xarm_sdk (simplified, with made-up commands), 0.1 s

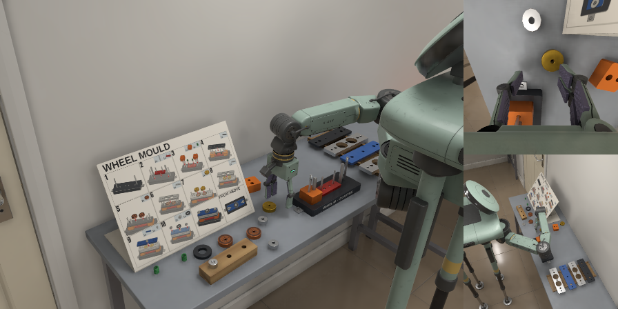R 567 73 48, 1 0 -100, 100 4 1, 66. Base. Camera -223 896 865, 67 -54 -50, -62 -78 0
arm.set_servo_cartesian([567.0, 73.2, 48.2, 179.3, 0.1, 92.0])
arm.set_gripper_position(467)
base.move(0.0, 0.0, 0.0)

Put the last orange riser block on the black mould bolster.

arm.set_servo_cartesian([579.4, 72.9, 51.1, 179.3, 0.1, 79.0])
